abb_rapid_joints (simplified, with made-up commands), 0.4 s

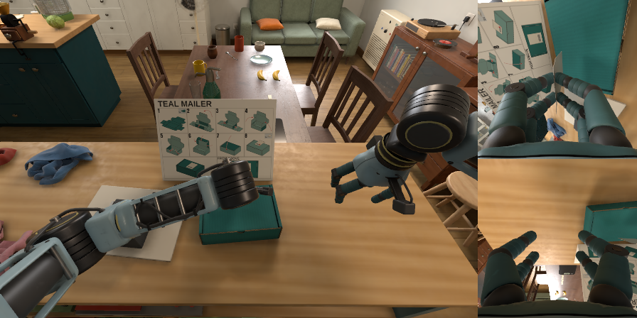R joints 60 69 -50 131 81 -101 -34, 403 -252 283, 17 0 -98, 0 100 0, 60, tips 18 -38 131, 19 39 131, -19 39 131, -19 -39 131. L joints 49 17 -68 113 19 -106 64, 474 27 197, 57 10 -82, -82 14 -55, 0, tips 19 2 128, 19 -8 127, -19 -5 131, -19 4 130. Torso joints 812. Base. Head 0 47. Camera 133 -1 672, 68 0 -73, 0 -100 0
T_ROB_R: MoveAbsJ [60.5,68.6,-49.9,130.5,81.1,-100.7,-34.0], v10, fine, tool0;
T_ROB_R: g_MoveTo 60.4;
T_ROB_R: Set_thumb [18.5,-38.1,131.2];
T_ROB_R: Set_index [18.6,38.5,131.4];
T_ROB_R: Set_middle [-18.6,38.7,131.4];
T_ROB_R: Set_ring [-18.6,-38.5,131.0];
T_ROB_L: MoveAbsJ [49.3,17.5,-68.4,112.8,18.6,-106.4,63.5], v10, fine, tool0;
T_ROB_L: g_MoveTo 0.0;
T_ROB_L: Set_thumb [18.8,1.7,127.6];
T_ROB_L: Set_index [18.6,-8.1,127.4];
T_ROB_L: Set_middle [-18.6,-5.2,130.8];
T_ROB_L: Set_ring [-18.6,4.1,130.5];
Set_torso [811.9];
Set_base [0.0,0.0,0.0];
Set_head [0.1,46.9];

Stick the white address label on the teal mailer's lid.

T_ROB_R: MoveAbsJ [60.6,68.4,-49.9,130.5,81.2,-100.9,-33.8], v10, fine, tool0;
T_ROB_R: Set_thumb [18.5,-37.9,131.2];
T_ROB_R: Set_index [18.6,38.2,131.4];
T_ROB_R: Set_middle [-18.6,38.4,131.4];
T_ROB_R: Set_ring [-18.6,-38.2,131.0];
T_ROB_L: MoveAbsJ [47.3,9.7,-71.1,107.0,9.2,-103.2,76.6], v150, fine, tool0;
T_ROB_L: Set_thumb [18.8,-18.4,114.4];
T_ROB_L: Set_index [18.6,24.5,102.7];
T_ROB_L: Set_middle [-18.6,37.7,87.8];
T_ROB_L: Set_ring [-18.6,-36.9,89.5];
Set_base [0.1,0.1,0.0];
